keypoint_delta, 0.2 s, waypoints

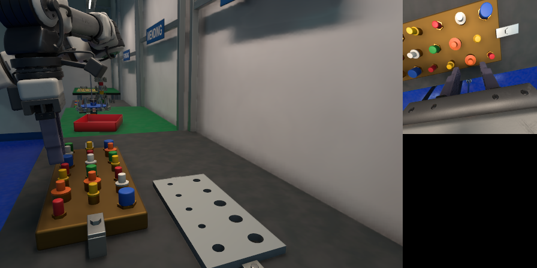R -238 137 422, 9 100 3, 40 -1 -92, 42. Base. Camera 256, 1 23 97, 100 -3 0

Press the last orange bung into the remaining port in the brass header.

R500455500484500537516500463
